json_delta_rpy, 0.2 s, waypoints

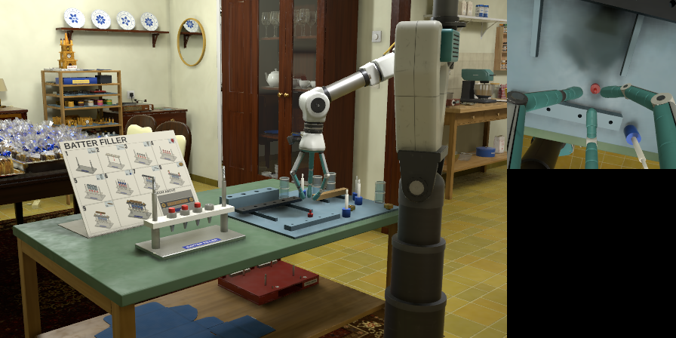R 401 -354 80, 4 2 -100, -66 -75 -4, 28, tips 0 -20 199, 18 11 199, -17 10 200. Base. Camera -200 1322 507, 42 -89 -19, -90 -43 0

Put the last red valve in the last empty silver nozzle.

{"arm": {"position": {"x": -2.1, "y": -1.6, "z": -6.4}, "rotation": {"roll": -1.1, "pitch": 1.8, "yaw": 12.0}, "thumb": {"thumb_x": 0.0, "thumb_y": 0.1, "thumb_z": 0.0}, "index": {"index_x": -0.8, "index_y": -0.6, "index_z": 0.0}, "middle": {"middle_x": -0.1, "middle_y": 0.2, "middle_z": 0.0}}, "base": {"forward": 0.0, "left": -0.2, "turn_left": 0.0}}
